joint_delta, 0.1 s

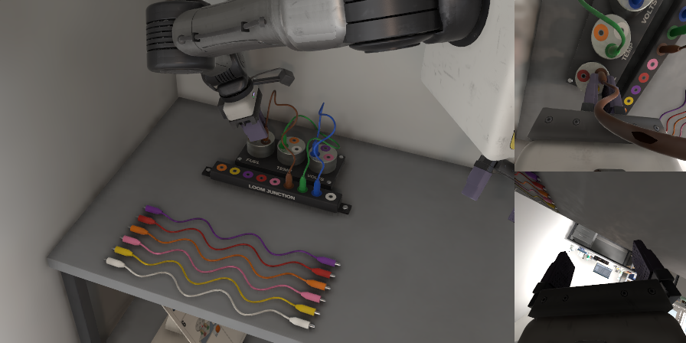R joints -31 5 -15 124 41 -103 33, 127 -67 983, -36 61 -71, -31 -79 -53, 94. L joints 58 32 -102 60 107 -51 -98, 521 231 913, -15 -35 -92, -91 41 -1, 11. Torso joints 681. Base. Camera -582 568 1827, 71 -22 -66, -29 -96 0

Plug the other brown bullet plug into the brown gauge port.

R499500500500500501500500 L499497491496501505500489 B500500500
